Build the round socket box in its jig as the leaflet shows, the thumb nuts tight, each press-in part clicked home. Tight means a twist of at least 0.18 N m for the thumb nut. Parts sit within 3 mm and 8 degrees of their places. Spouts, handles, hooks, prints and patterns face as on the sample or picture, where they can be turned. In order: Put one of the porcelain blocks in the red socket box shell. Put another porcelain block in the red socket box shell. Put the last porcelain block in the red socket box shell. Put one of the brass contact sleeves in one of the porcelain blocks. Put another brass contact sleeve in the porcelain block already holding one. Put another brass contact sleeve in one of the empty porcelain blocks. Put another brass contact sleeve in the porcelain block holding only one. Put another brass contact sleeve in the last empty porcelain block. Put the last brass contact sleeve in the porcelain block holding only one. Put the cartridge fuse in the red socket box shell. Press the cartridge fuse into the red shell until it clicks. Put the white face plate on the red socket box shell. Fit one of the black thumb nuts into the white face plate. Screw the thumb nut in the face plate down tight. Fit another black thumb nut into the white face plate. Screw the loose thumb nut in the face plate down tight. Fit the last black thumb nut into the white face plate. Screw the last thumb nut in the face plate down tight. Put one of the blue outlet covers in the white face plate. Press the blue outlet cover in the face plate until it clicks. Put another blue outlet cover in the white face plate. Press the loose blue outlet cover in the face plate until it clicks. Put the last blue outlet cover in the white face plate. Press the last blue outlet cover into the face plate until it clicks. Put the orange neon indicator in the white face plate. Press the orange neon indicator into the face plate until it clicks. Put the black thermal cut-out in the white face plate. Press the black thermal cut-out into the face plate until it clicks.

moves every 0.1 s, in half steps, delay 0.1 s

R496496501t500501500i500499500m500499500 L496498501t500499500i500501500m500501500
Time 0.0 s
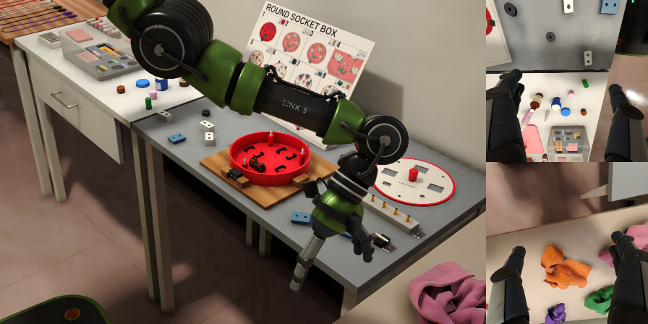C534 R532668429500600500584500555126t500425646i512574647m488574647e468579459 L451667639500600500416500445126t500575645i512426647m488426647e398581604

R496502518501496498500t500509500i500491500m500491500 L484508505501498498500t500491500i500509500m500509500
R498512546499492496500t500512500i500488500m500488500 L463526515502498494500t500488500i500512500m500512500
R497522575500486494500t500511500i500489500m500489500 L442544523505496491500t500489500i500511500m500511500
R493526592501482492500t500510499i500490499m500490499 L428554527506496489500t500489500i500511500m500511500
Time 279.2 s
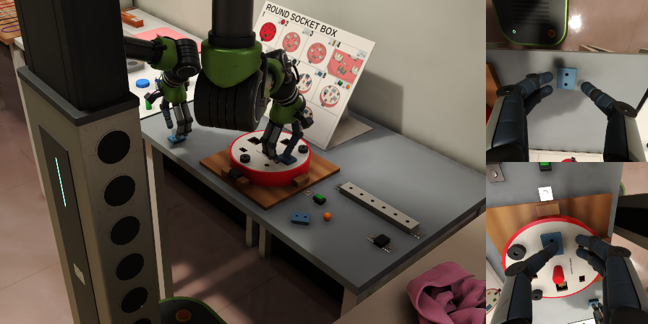C534 R520687548490599492422487438028t500476647i512521646m488521647e491607462 L452698597502600498441502581043t500531645i512471647m488471647e396601547

R504476489500508500500t500493501
R508476469501522498500t500509498
R510488449501532496500t500504497i500510500m500510500
R515500435501538496500t500501497i500512500m500512500
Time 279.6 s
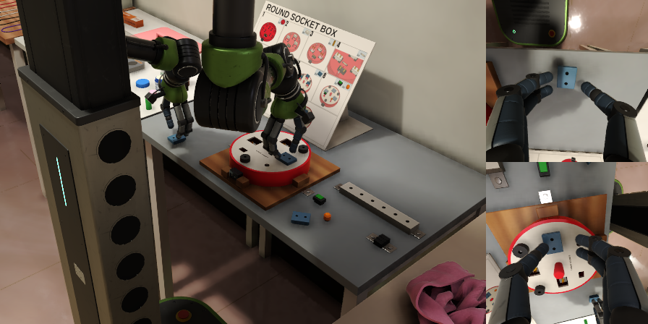C534 R520684547489599492419487442040t500464649i512521646m488521647e490606460 L452698597501600498441502581043t500531645i512471647m488471647e396601547

R517512428504540495500t500497498
R518518426502542494500
R518522426502540494500
R517524428501540496500i500501500
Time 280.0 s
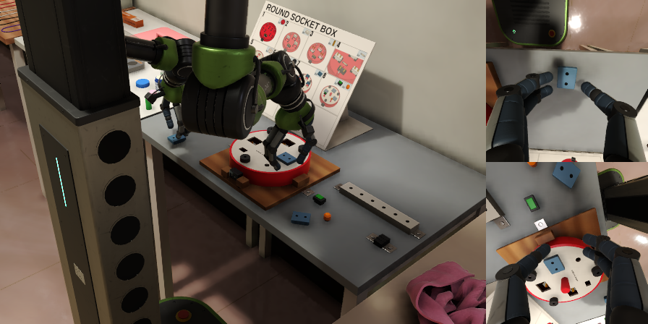C534 R523685534491599496407490464050t500466646i512532647m488532647e486604451 L452698597501600498441502581043t500531645i512471647m488471647e396601547

R517526428499540496500
R516528430500540494500
R516530432500540494500
R515532433500540494500
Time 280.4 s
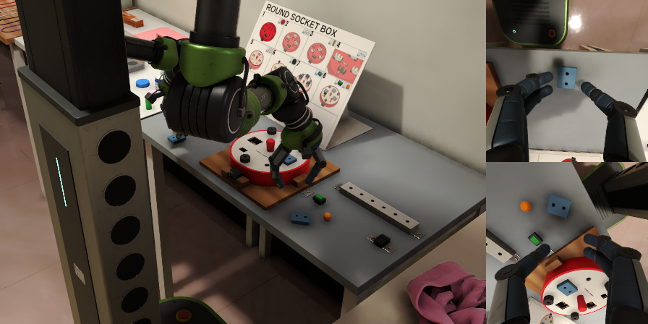C534 R526689521493600499401493488051t500465646i512533647m488533647e481601446 L452698597501600498441502581043t500531645i512471647m488471647e396601547

R514534444500542494500
R512534458498542493500
R507528473497532495500
R504518487499518497500
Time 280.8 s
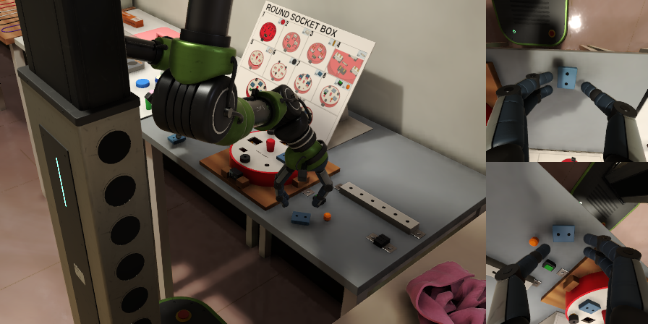C534 R529695511496600501401496515051t500465646i512533647m488533647e478600445 L452698597501600498441502581043t500531645i512471647m488471647e396601547

R501510496
hold
hold
hold
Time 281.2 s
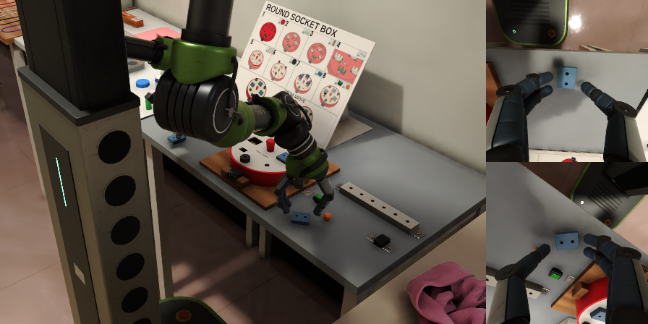C534 R529698509497600501403497522051t500465646i512533647m488533647e478601446 L452698597501600498441502581043t500531645i512471647m488471647e396601547

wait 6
R500502500
hold
hold
hold
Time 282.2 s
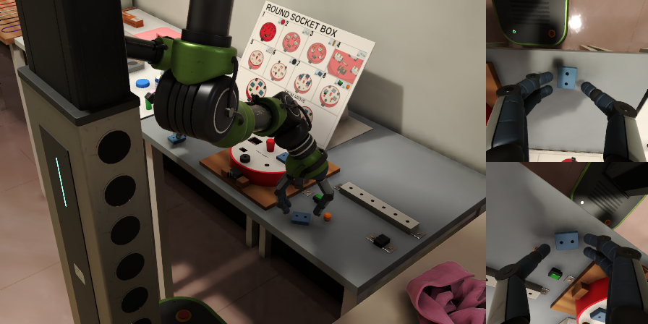C534 R529698509497600500403497522051t500465646i512533647m488533647e478601446 L452698597501600498441502581043t500531645i512471647m488471647e396601547

R501508498
R499516497
R498522499
R498522499t500504500i500496500m500495500
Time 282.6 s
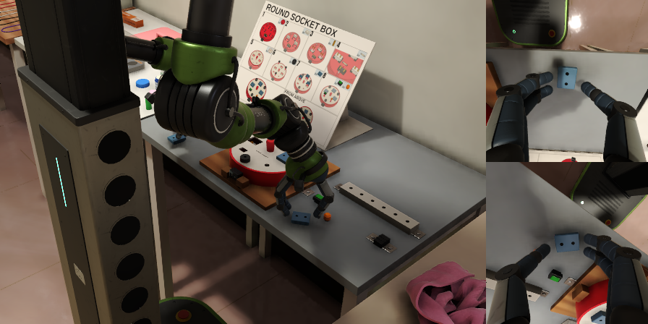C534 R529700509497600501403497522051t500465646i512533647m488533647e478601447 L452698597501600498441502581043t500531645i512471647m488471647e396601547

R500516500t500505500i500495500m500494500
R501512498t500505500i500495500
Rt500505500i500495500m500494500
Rt500505500i500495500m500494500
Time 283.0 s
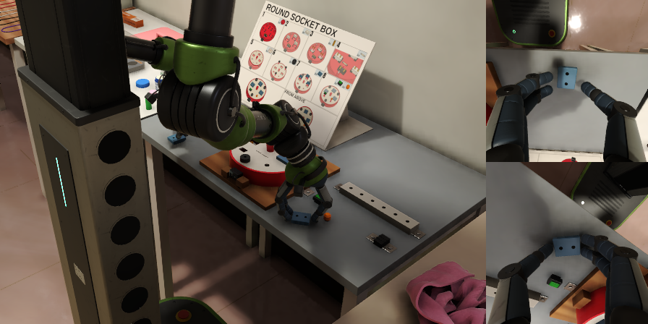C534 R530703509497600500403497522041t500470646i512529647m488528647e479602448 L452698597501600498441502581043t500531645i512471647m488471647e396601547

R498500499t500502500i500495500m500498500
Rt500503499i500498500m500497499
Rt500508498i500496499m500494498
R500500500t500512496i500493498m500491497
Ri500492498
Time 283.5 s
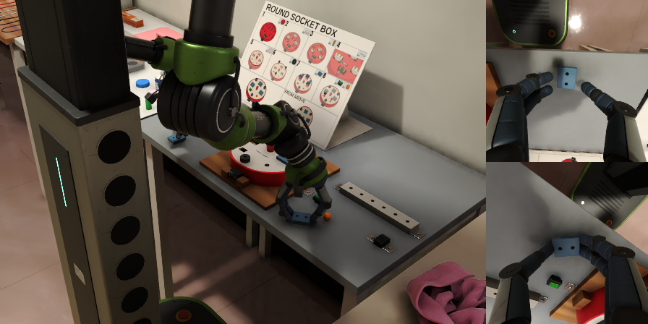C534 R529703509497600500403497522037t500472646i512526647m488526647e479602448 L452698597501600498441502581043t500531645i512471647m488471647e396601547

Rt500512497m500490498
R500494500i500491497
R501486503500502500500
R509466518500512500500m500490497
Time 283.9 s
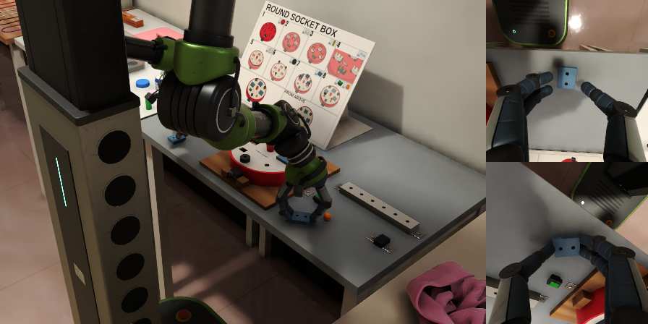C534 R529703509497600500403497522036t500473645i512526647m488526647e479602448 L452698597501600498441502581043t500531645i512471647m488471647e396601547

R519450540500522500500
R518440569500528500500
R512442592500530500500
R502448606499530502500
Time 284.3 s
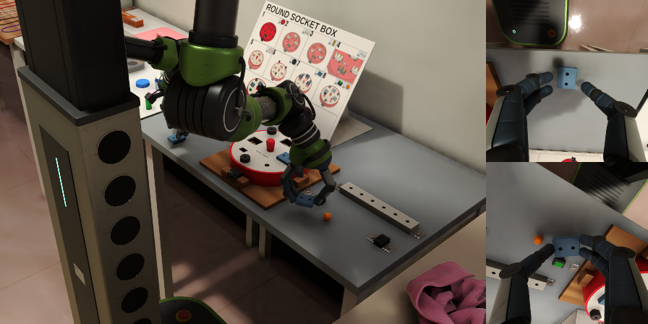C534 R532694517498600501406497535036t500473645i512526646m488526647e481603451 L452698597501600498441502581043t500531645i512471647m488471647e396601547

R495456612499530502500
R488462616499530502500
R485466617502530501500i500497500m500488497
R483470617502530501500
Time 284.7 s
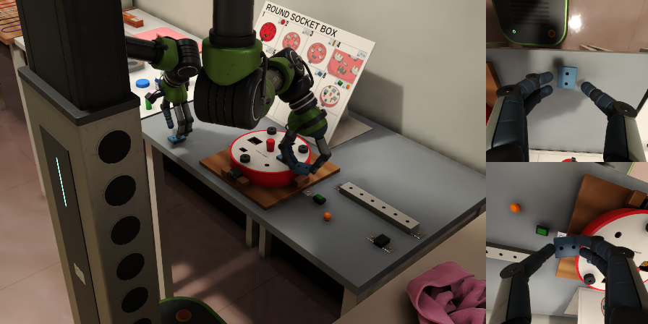C534 R531686538498600501415497552034t500474645i512523645m488526647e490607465 L452698597501600498441502581043t500531645i512471647m488471647e396601547

R483476617499530502500
R481484618499530502500
R481494616499530502500t500509498i500492498m500491498
R483512599502530501500
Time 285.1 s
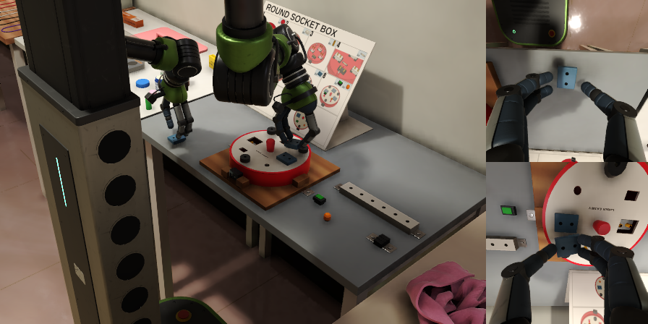C534 R528682560498600502426497568031t500477644i512524646m488524646e497608486 L452698597501600498441502581043t500531645i512471647m488471647e396601547

R486524575502528501500
R491524541502518501500
R495516515
hold
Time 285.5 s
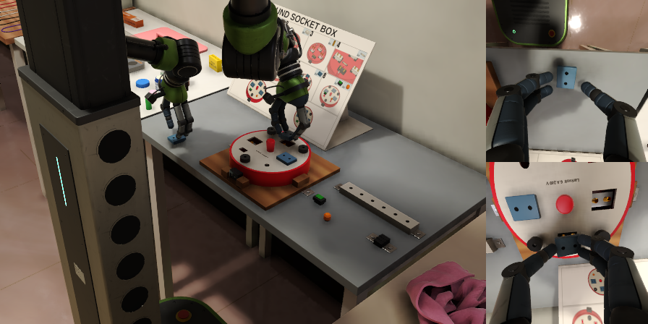C534 R526686573498600503437496578030t500477645i512524646m488524647e500604503 L452698598501600498441502581043t500531645i512471647m488471647e396601547

hold
hold
hold
hold
hold
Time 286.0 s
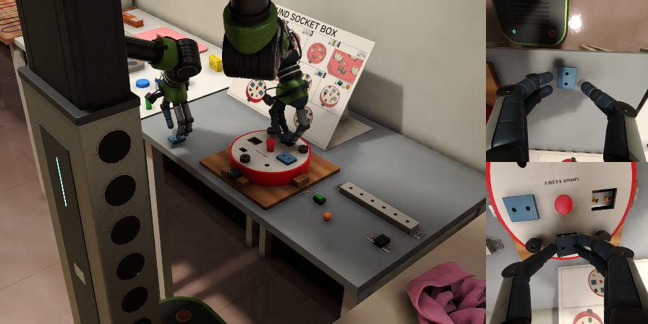C534 R526687572498600503437496578030t500477645i512524646m488524647e500604504 L452698597501600498441502581043t500531645i512471647m488471647e396601547

R499500497500502500500
hold
hold
hold
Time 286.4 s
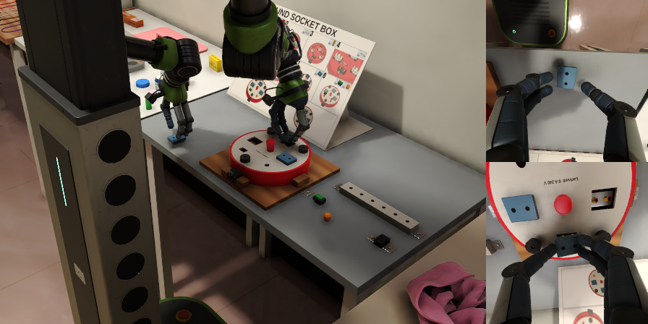C534 R526687572498600503438496578030t500477645i512524646m488524647e500604504 L452698597501600498441502581043t500531645i512471647m488471647e396601547

hold
hold
R499498497
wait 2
R500498494509498505500
R502500492516498509500
R503500490524500512500t500507499i500491498m500490497
R502500492524500512500
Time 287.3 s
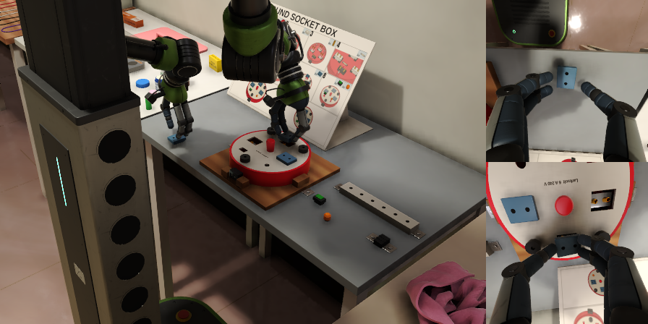C534 R526687572495600507438491578030t500477645i512524646m488524647e500605501 L452698597501600498441502581043t500531645i512471647m488471647e396601547

R500502494
R499504496507500504500
R499508497
R498508499
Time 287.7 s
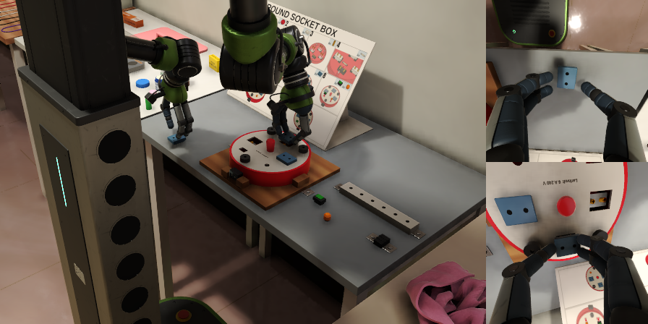C534 R526687571490598518438480576031t500476645i512523646m488523647e499606495 L452698597501600498441502581043t500531645i512471647m488471647e396601547

R498508499
R501508498
hold
R501502498
